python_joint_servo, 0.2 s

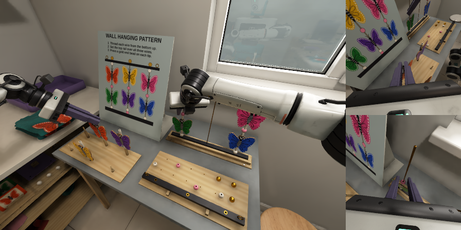R joints 93 -2 -94 65 -115 62 54, 647 112 895, 58 22 -79, 35 -94 0, 28. L joints 69 82 -71 77 -50 68 -71, 508 449 884, 40 -58 -71, -82 -57 0, 8. Torso joints 273. Base. Camera 154 23 1256, 77 21 -60, 26 -96 0
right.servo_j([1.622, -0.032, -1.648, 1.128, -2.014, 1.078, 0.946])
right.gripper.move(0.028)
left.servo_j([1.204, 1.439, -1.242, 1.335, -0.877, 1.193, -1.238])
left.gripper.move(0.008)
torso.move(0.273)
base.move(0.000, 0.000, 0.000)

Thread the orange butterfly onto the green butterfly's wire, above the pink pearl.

right.servo_j([1.629, -0.023, -1.646, 1.149, -2.014, 1.086, 0.956])
left.servo_j([1.211, 1.441, -1.237, 1.338, -0.881, 1.201, -1.229])
left.gripper.move(0.000)
